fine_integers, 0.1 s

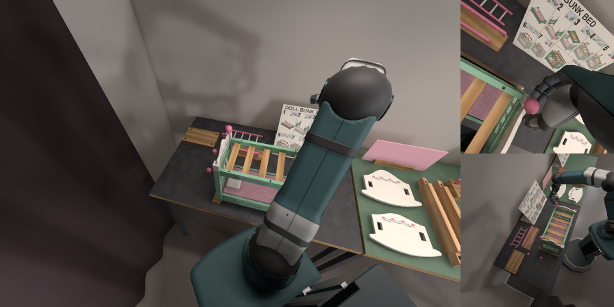R 319 -401 343, -36 48 -80, 48 -64 -60, 33, tips 15 23 124, 22 71 125, 4 71 125. Base. Camera 9 138 895, 57 -29 -77, -45 -89 0
31914,-40133,34328,-23852,-8053,2688,3282,1476,2296,12447,2166,7051,12533,433,7106,12518,0,0,0

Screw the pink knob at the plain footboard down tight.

31980,-39991,34332,-21344,-14211,4745,3255,1493,2296,12447,2161,7090,12539,436,7114,12514,-2,-1,1
